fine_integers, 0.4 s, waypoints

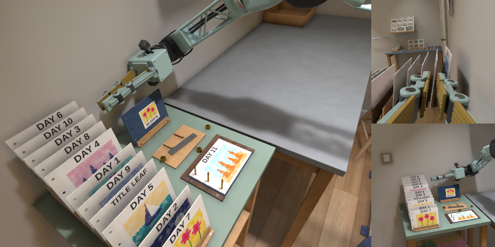R 1117 165 203, 13 99 -10, 96 -15 -22, 13. Base. Camera 664 544 574, 36 -66 -66, -90 -42 -7
111657,16522,20337,-14749,-10305,-10996,1302,0,0,0

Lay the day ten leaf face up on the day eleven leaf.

112957,22761,19732,-14810,-10090,-11316,1302,-10,1,0
